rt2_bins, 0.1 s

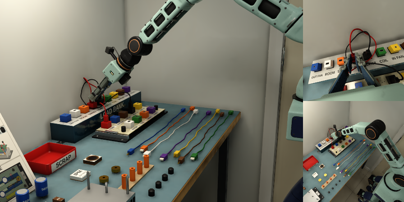R 810 -18 116, 71 -3 -70, 0 -100 4, 13. Base. Camera 20 1166 479, 41 -87 -27, -91 -42 -1

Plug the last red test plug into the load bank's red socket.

0 128 128 128 128 128 128 212 128 128 128
